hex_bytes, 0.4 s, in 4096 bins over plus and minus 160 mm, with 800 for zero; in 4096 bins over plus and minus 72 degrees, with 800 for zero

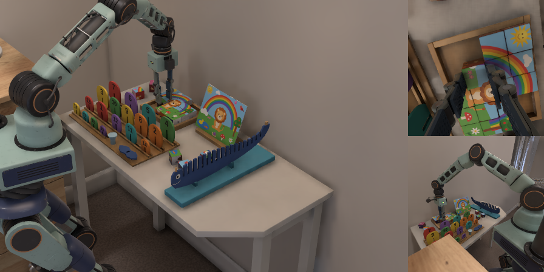R -133 1247 2143, 0 100 0, 77 0 63, 35. Base. Camera 1312, 1 55 83, 100 -1 0

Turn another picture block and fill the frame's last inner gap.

8037FB80B800800800AC4800800800
